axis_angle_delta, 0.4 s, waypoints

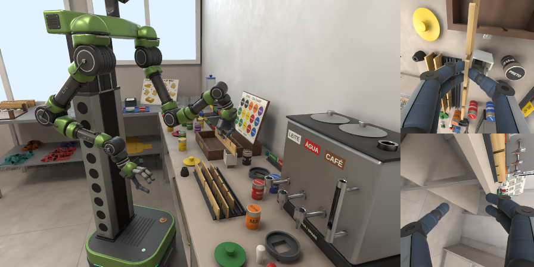R 285 -245 787, 88 -18 -43, 40 -21 89, 61, tips 0 -40 145, 12 39 146, -12 39 146. L 568 73 940, -10 -20 -97, 86 48 -19, 0, tips 0 8 144, 12 -9 146, -12 -9 146. Base. Camera 762 -1048 1358, -26 90 -34, 96 28 0

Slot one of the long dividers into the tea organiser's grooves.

right position: 0.0 0.0 0.0; gripper: 6.2; thumb: 0.0 -0.1 0.0; index: 0.0 0.0 0.0; middle: 0.0 0.0 0.0
left position: -4.2 15.8 -0.1; rotation: 0.31 -0.93 -0.19 0.7; thumb: 0.0 -2.3 -1.3; index: 0.0 2.0 -1.0; middle: 0.0 2.1 -1.1
base: 0.0 0.0 0.0
